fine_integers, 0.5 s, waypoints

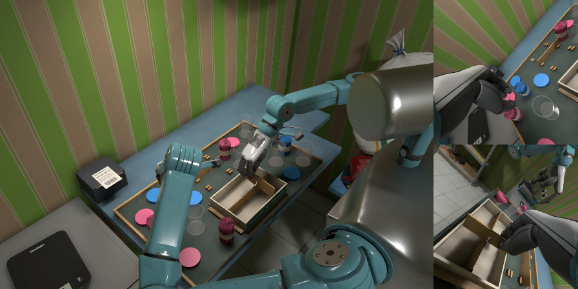R 467 -36 96, 7 7 -99, 7 99 7, 0, tips 15 39 124, 22 51 126, 4 53 125. L 528 219 174, -1 0 -100, -98 18 1, 18, tips 15 -30 125, 21 -63 126, 4 -64 125. Base. Camera 35 558 824, 53 -55 -64, -73 -68 -2
46737,-3554,9580,1178,30662,1109,0,1540,3891,12381,2162,5139,12555,432,5342,12456,52763,21936,17432,20119,-24019,-40,1778,1485,-3044,12454,2098,-6279,12559,425,-6364,12545,0,0,0

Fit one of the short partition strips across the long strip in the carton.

47143,-3590,6527,1278,31626,982,11,1638,5073,11946,2008,4282,12194,449,4949,12277,52820,21918,17404,20261,-23988,8,1801,1520,-3002,12447,2102,-6300,12565,427,-6350,12561,9,20,0
